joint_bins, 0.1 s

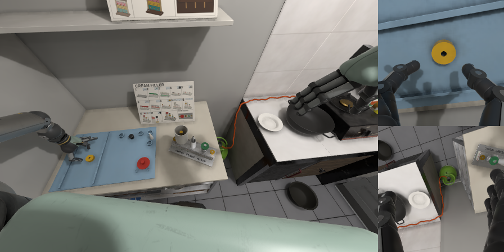R joints 170 46 -146 116 -84 46 46, 411 -341 1360, 0 0 -100, 0 100 0, 126, tips 0 -75 145, 23 74 147, 0 74 147, -23 74 147. L joints 85 77 -125 69 -52 12 86, 384 667 900, -1 0 -100, -100 1 1, 60, tips 0 40 145, 23 -102 129, 0 -38 147, -23 -103 129. Torso joints 885. Base. Camera 128 10 1603, 60 6 -80, 10 -99 0

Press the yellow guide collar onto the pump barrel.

128 128 128 128 128 128 128 255 128 128 128 128 128 128 128 128 128 128 128 128 127 127 128 127 129 129 128 122 128 128 128 128 128 128 128 128 128 128 128 128 128 128 128 128
